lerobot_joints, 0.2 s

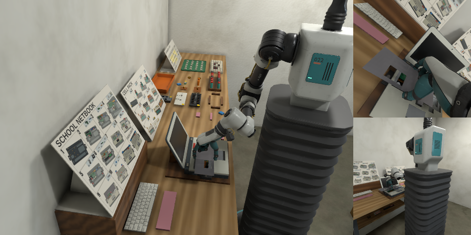R joints -34 12 127 -26 -87 82, 203 -361 80, 0 2 -100, 27 -96 -2, 50, tips 15 2 124, 15 89 125, 6 45 63, -10 42 56, -22 42 51. Torso joints 450. Base. Camera 1120 -147 810, -81 -31 -50, -38 93 3
{"j1.pos": -33.6, "j2.pos": 11.7, "j3.pos": 127.2, "j4.pos": -25.8, "j5.pos": -87.4, "j6.pos": 81.6, "grip.pos": 52, "thumb_x.pos": 14.6, "thumb_y.pos": 1.8, "thumb_z.pos": 124.3, "index_x.pos": 14.9, "index_y.pos": 88.6, "index_z.pos": 125.4, "middle_x.pos": 6.2, "middle_y.pos": 44.7, "middle_z.pos": 62.9, "ring_x.pos": -9.9, "ring_y.pos": 42.4, "ring_z.pos": 55.9, "little_x.pos": -21.8, "little_y.pos": 41.7, "little_z.pos": 51.2, "t1.pos": 449.5, "forward.pos": 0.0, "left.pos": 0.0, "turn_left.pos": 0.0}

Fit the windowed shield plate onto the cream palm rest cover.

{"j1.pos": -49.0, "j2.pos": 24.0, "j3.pos": 131.3, "j4.pos": -20.4, "j5.pos": -82.4, "j6.pos": 96.1, "grip.pos": 34, "thumb_x.pos": 15.8, "thumb_y.pos": 15.2, "thumb_z.pos": 125.2, "index_x.pos": 16.1, "index_y.pos": 77.4, "index_z.pos": 125.6, "middle_x.pos": 6.2, "middle_y.pos": 44.7, "middle_z.pos": 62.8, "ring_x.pos": -10.0, "ring_y.pos": 42.6, "ring_z.pos": 55.6, "little_x.pos": -21.4, "little_y.pos": 41.7, "little_z.pos": 51.2, "t1.pos": 449.6, "forward.pos": 0.0, "left.pos": 0.0, "turn_left.pos": 0.0}
